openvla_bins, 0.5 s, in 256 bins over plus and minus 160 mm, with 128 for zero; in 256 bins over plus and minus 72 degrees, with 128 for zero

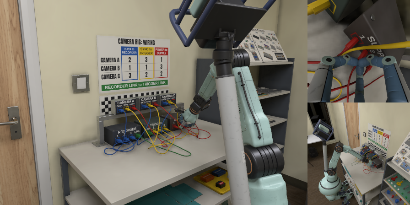R 173 142 1398, -34 64 69, 56 -46 69, 2, tips 0 -9 132, 7 3 129, -6 7 133. Base. Camera 1296, 0 -98 -20

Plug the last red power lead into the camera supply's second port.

132 117 120 128 128 128 39 128 120 130 133 131 130 118 133 131 128 128 128
